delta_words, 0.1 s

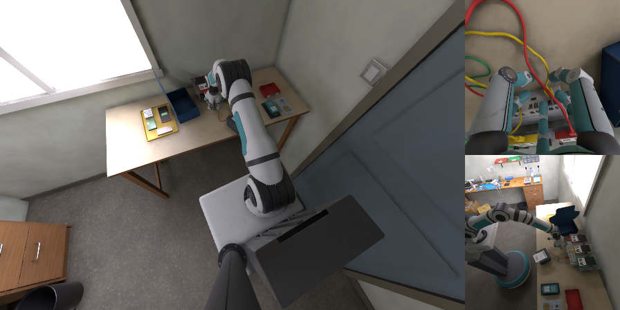R -123 796 814, -7 96 28, -62 -26 74, 52, tips 0 -32 147, 30 -10 146, 19 26 146, -21 32 148, -29 -10 147. Base. Camera 1696, 0 89 46, 100 0 0

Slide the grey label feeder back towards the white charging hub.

R left 4 up 14 near 2 ccw 3 close 5t500501500i500500500m500500500r503494498l499500499 B500500500
